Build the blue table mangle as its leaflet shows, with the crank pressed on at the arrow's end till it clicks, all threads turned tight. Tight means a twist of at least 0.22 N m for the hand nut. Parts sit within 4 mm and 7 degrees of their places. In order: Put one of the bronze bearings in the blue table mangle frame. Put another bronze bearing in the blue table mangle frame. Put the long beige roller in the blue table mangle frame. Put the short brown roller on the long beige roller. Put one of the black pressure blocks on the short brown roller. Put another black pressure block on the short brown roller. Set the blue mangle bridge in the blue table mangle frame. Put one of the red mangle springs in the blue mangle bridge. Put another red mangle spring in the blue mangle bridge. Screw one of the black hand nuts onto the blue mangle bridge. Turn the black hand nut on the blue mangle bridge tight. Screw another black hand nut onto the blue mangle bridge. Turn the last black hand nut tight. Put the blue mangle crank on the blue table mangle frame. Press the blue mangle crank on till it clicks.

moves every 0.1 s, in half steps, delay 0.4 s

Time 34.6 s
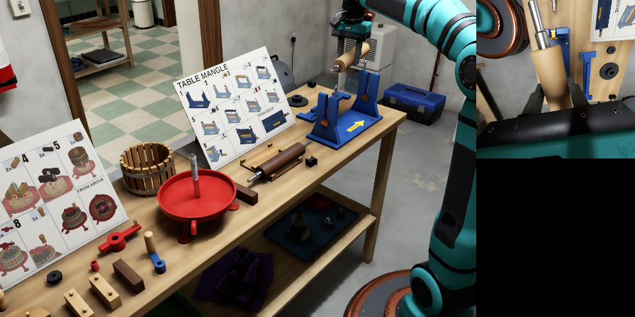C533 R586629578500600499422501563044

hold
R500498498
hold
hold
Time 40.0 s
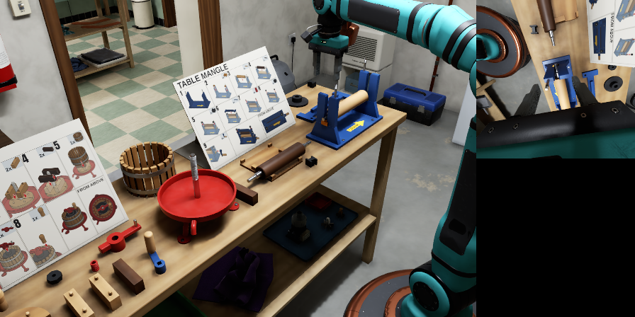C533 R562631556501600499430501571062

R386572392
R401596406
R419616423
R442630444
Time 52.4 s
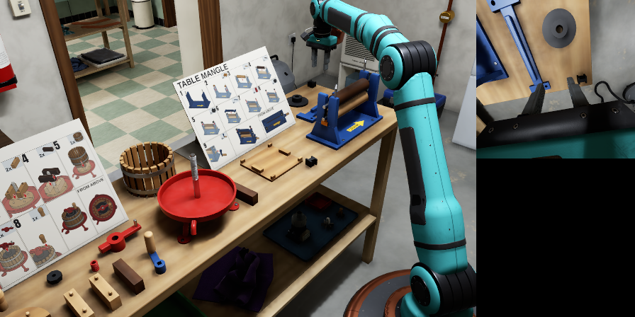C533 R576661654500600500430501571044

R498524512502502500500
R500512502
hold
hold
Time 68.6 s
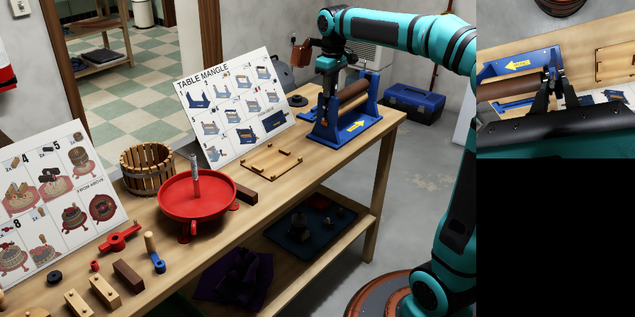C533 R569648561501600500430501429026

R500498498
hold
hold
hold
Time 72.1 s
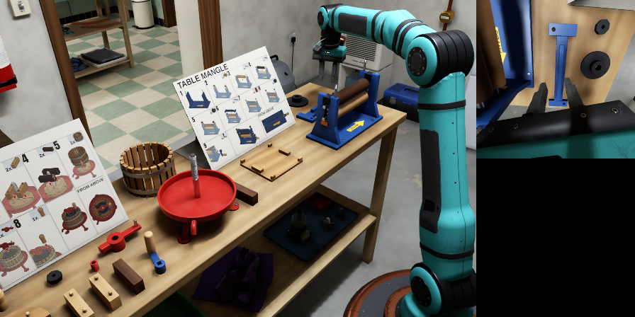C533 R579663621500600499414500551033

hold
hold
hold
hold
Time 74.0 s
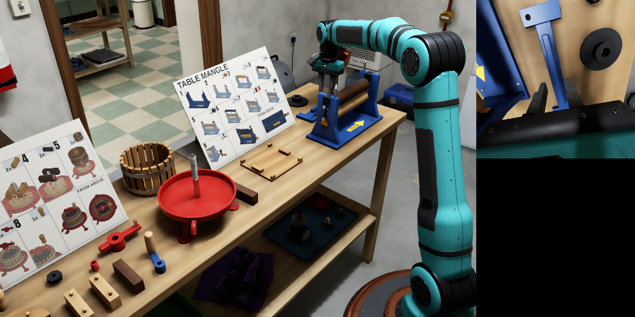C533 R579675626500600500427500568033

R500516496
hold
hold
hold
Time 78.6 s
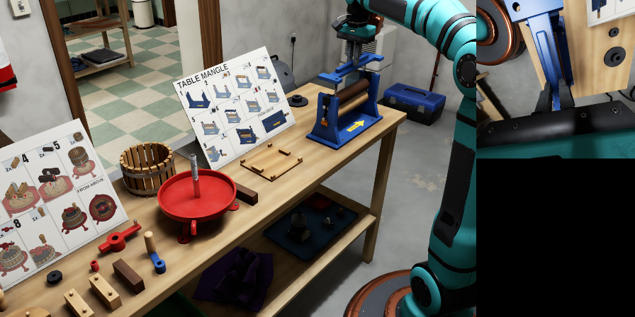C533 R591631583500600501430500571014

hold
hold
hold
R500508496
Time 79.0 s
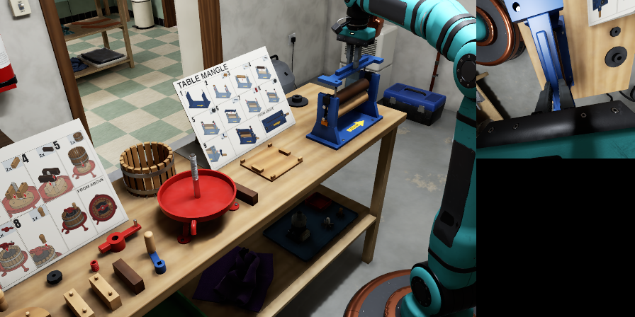C533 R591633583500600501430500571014

R500524496
R500542496
R500550498
R500544498
R500530498
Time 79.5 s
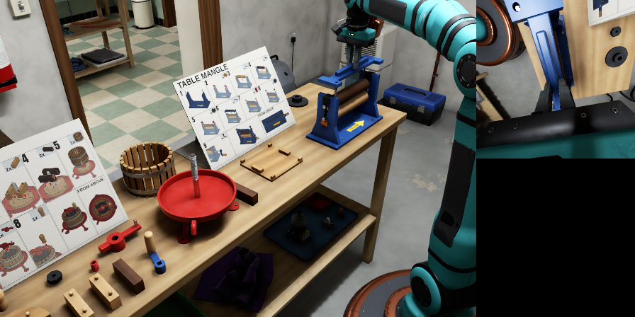C533 R591634583500600501430500571014

R500514496
hold
hold
hold
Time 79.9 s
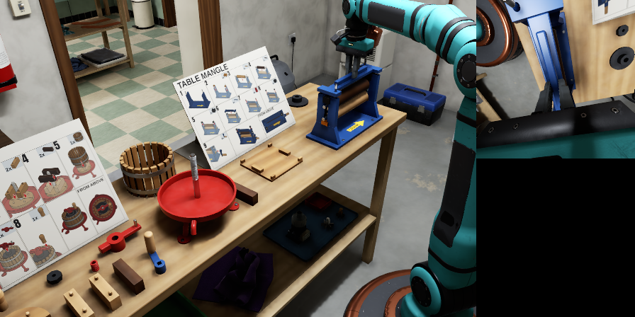C533 R591643583500600501430500571014

hold
hold
R500498498
hold
hold
R500500498500500502511
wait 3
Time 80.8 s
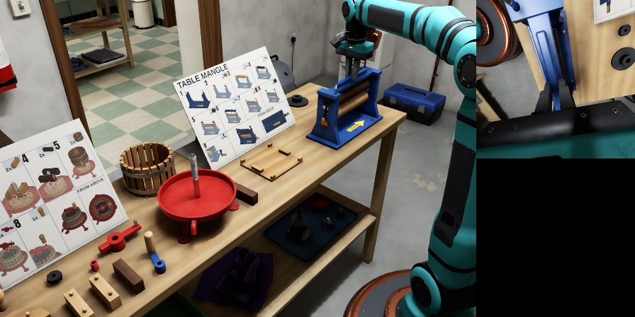C533 R591644583500600501430500571014

hold
hold
R498476496
R494452492
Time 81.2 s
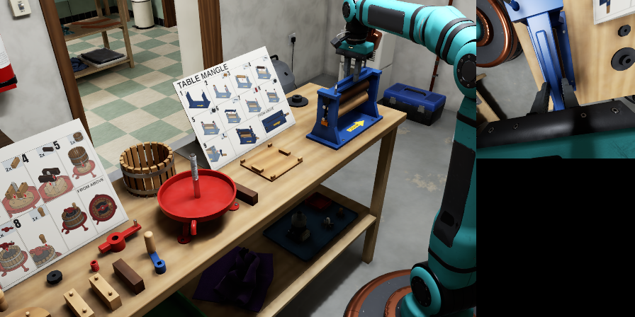C533 R591644583500600501430499571025

R479420479500498500500
R459406460500494500500
R426422433500492500500
R397450410500490500509
R378480393500490500500
R368496385500490500500
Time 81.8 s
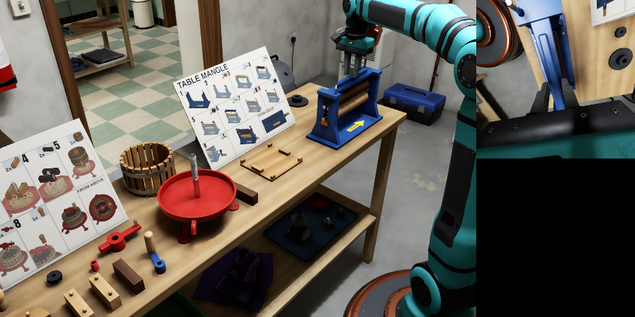C533 R590639582500600501430499571025

R366504381500490500500
R364506381500490500500
R364506381498490502500
R364508381498490502500
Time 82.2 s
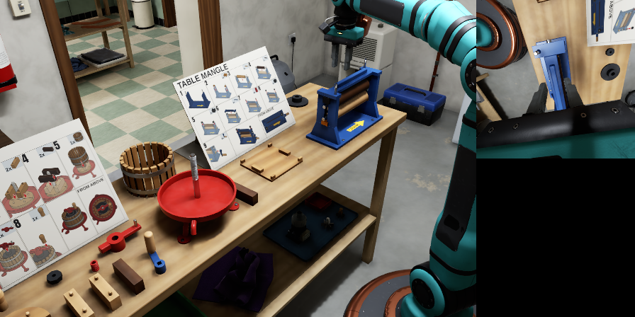C533 R576629570500600501426499568034

R364508381498490502500
R364508381500490502500
R364508381500490502500
R364508381498490502500
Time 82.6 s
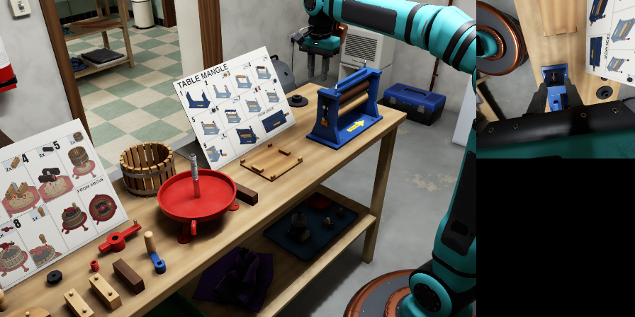C533 R554630551501600501423500563034

R364508381498490502500
R364508381498490502500
R364508381498490502500
R364508381498490502500
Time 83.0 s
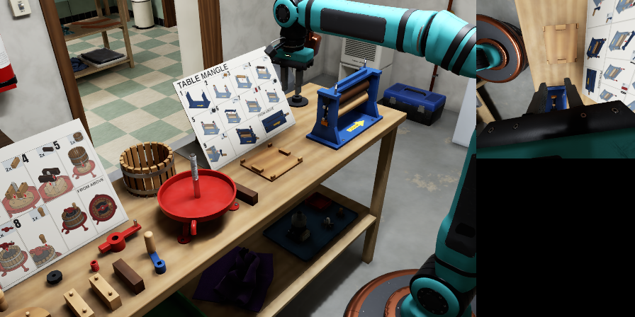C533 R533631532500600502419499559034

R364508383498490502500
R364510383498490502500
R364508383498490502500
R364508381498490502500
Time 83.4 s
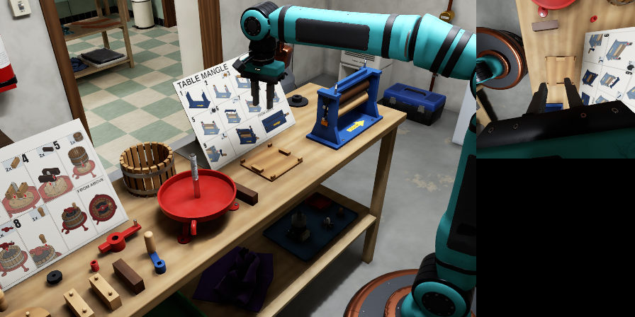C533 R511632513500600501416500554034

R364508381500490502500
R364508383500490502500
R364508383498490500500
R364508383498490500500
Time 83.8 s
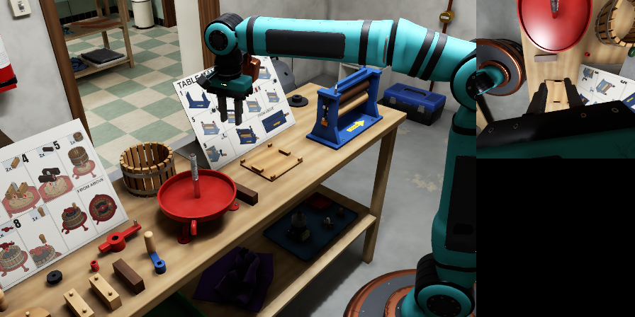C533 R489634494500600501413500550034

R364510383498490500500
R364510383498490502500
R366508383498490502500
R366508383498490502500
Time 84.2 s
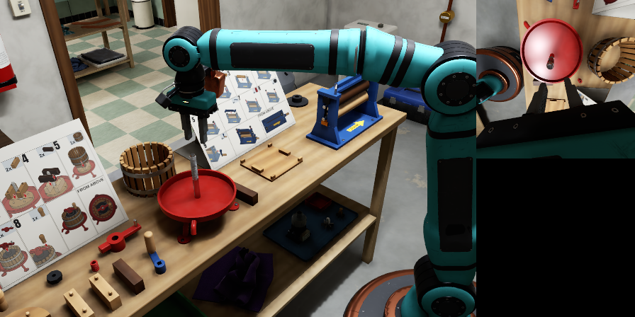C533 R467635474500600501410499545034

R366512383498490502500
R366518385500490502500
R372534389500490502500
R380556397500490500500
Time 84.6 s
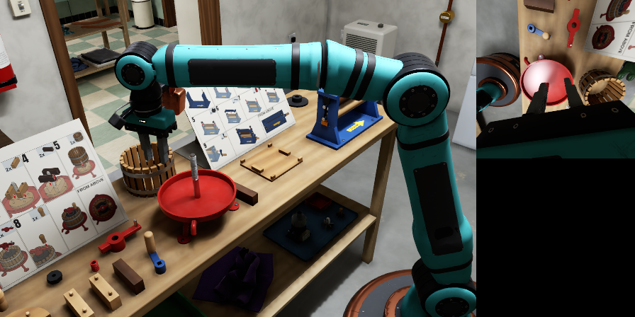C533 R445637455500600501408500539034

R401590416498488500500
R424620437498488500500
R455640460
R477642479498494502500
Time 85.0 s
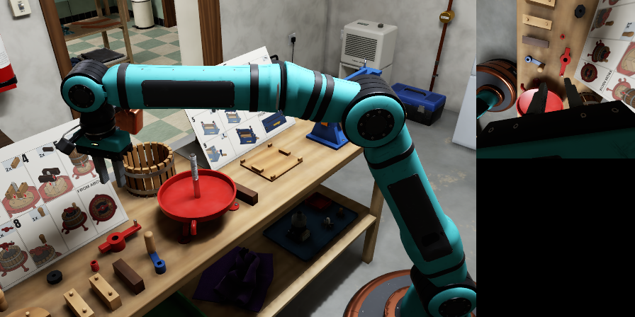C533 R424639436500600501406499534034

R492624492
R500596498500498502500
R502562500
R502534500
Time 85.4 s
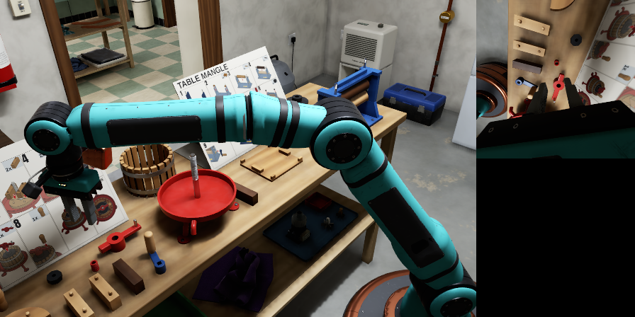C533 R410656424501600501404500528034

R502514500
hold
hold
hold
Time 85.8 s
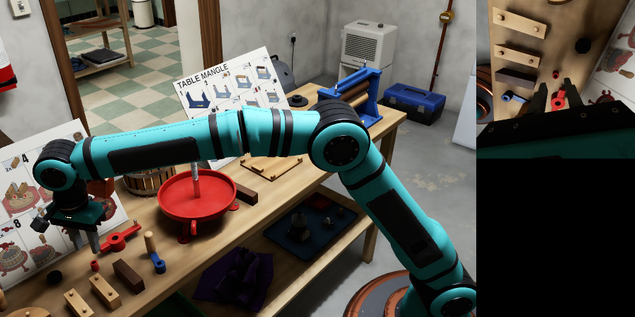C533 R408675423500600500404500527034

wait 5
R504496502
hold
R504494504
R504496502
hold
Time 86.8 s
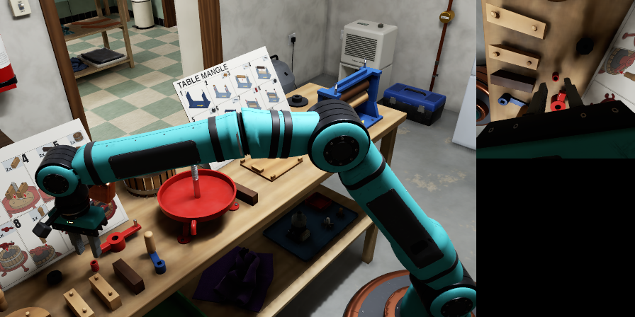C533 R408677423500600501404500527034

hold
hold
R502512500
R502530500
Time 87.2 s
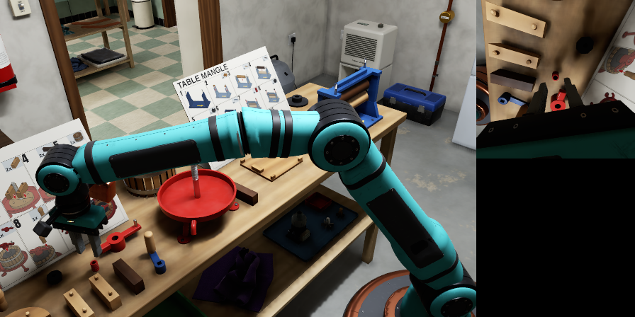C533 R409677424500600501404500527034

R502554500498500500500
R502564500
R504554500
R504536500
hold
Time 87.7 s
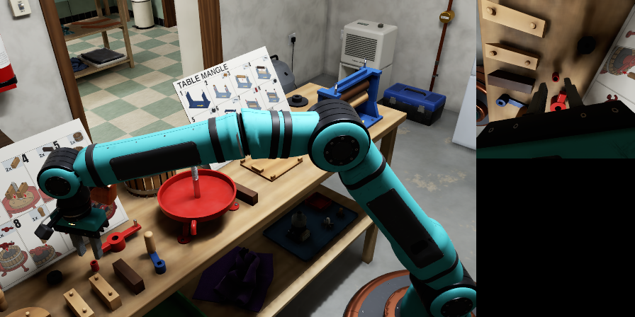C533 R409680424500600501404500527034

R502504500
hold
hold
hold
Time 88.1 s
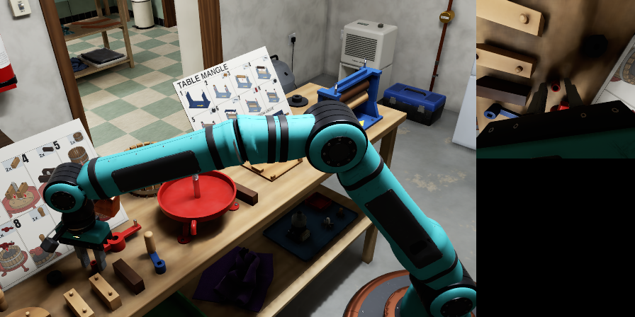C533 R409688424500600500404500527034

R502496500500500500466
hold
hold
hold
R504492500
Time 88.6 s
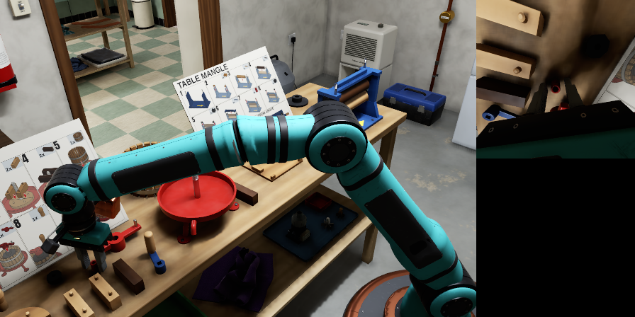C533 R409689424500600500404500527034

R504476500
R504452500
R506412500
R512380500500502500500
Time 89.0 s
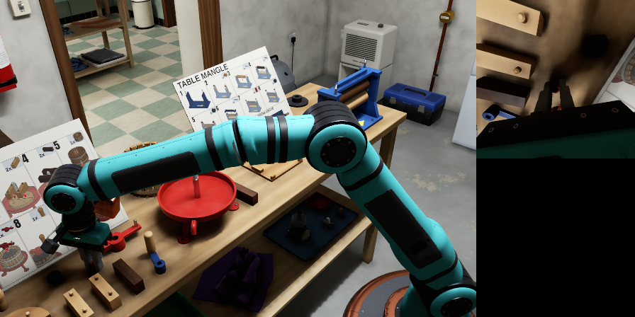C533 R409689424500600500404500527015

R530358507500506500500
R553356516500508500500
R589374529500510500500
R621400539500510500500
